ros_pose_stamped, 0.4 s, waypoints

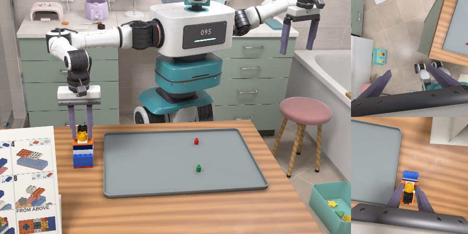R 322 -578 102, 0 0 -100, -34 -94 0, 40. L 364 288 297, 0 0 -100, 0 -100 0, 128. Base. Camera 1511 -936 838, -75 45 -48, 49 87 5
right_pose: {position: {x: 0.3219, y: -0.5775, z: 0.1024}, orientation: {x: -0.985, y: 0.173, z: -0.002, w: 0.001}}
right_gripper: {position: 0.0400}
left_pose: {position: {x: 0.3638, y: 0.2881, z: 0.2967}, orientation: {x: 1.000, y: 0.000, z: 0.000, w: 0.000}}
left_gripper: {position: 0.1280}
base: {forward: 0.0000, left: 0.0000, turn_left: 0.000}

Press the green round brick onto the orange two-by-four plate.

right_pose: {position: {x: 0.3299, y: -0.5672, z: 0.1375}, orientation: {x: -0.985, y: 0.173, z: -0.001, w: 0.001}}
left_pose: {position: {x: 0.3639, y: 0.2884, z: 0.2971}, orientation: {x: 1.000, y: 0.000, z: 0.000, w: 0.000}}
base: {forward: -0.0004, left: 0.0000, turn_left: 0.000}
